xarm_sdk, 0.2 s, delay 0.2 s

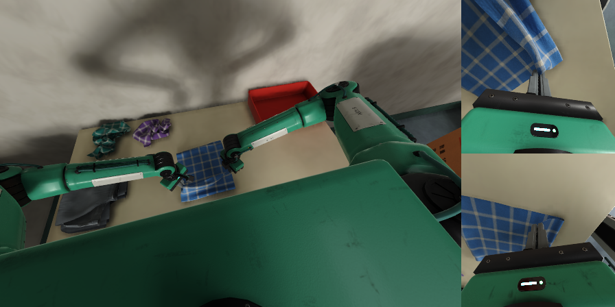R 426 -95 84, -2 5 -100, -91 -42 0, 2. L 411 150 76, -5 -4 -100, -71 71 1, 2. Base. Head -14 60. Camera 120 -16 799, 48 -12 -87, -25 -97 0
right.set_servo_cartesian([426.1, -94.6, 84.3, -180.0, 3.3, -65.0])
right.set_gripper_position(13)
left.set_servo_cartesian([411.1, 150.2, 75.8, 179.7, -3.6, -135.1])
left.set_gripper_position(18)
base.move(0.0, 0.0, 0.0)
head.move(-14.2, 60.1)

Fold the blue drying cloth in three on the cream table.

right.set_servo_cartesian([453.3, -93.9, 64.0, -179.8, 3.3, -65.0])
right.set_gripper_position(0)
left.set_servo_cartesian([436.8, 150.1, 59.4, 179.8, -3.3, -135.1])
left.set_gripper_position(34)
